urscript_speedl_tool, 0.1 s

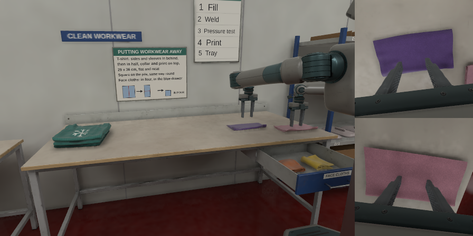R 866 451 1533, 0 100 0, 98 0 21, 66. L 521 393 1596, -1 100 0, 98 1 20, 62. Base. Camera 1285, 0 24 97, 100 2 0

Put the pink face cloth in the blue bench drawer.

speedl(in_tool([0.001, -0.001, 0.018, 0.00, 0.00, 0.00]), a=5) # right
rq_move(123) # right
speedl(in_tool([0.000, 0.000, 0.000, 0.00, 0.00, 0.00]), a=5) # left
rq_move(132) # left
set_base([0.000, 0.000, 0.00])
